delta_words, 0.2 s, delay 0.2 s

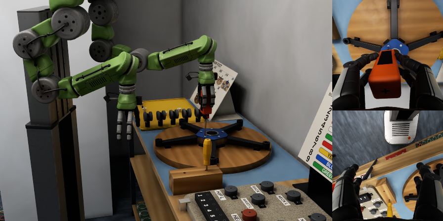R -145 562 1451, 0 100 0, 15 0 99, 126, tips 18 -74 147, 18 74 147, -18 74 147, -18 -74 147. L 172 551 1744, 2 100 -2, -13 2 99, 33, tips 20 22 145, 18 -28 146, -18 -24 146, -18 25 146. Base. Camera 782, 0 32 95, 100 1 0

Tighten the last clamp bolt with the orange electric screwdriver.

R right 1 tipaway 0 L left 2 down 4 ccw 3 tipleft 1 close 15t498472488i500544478m500540479r500458479 B500500500
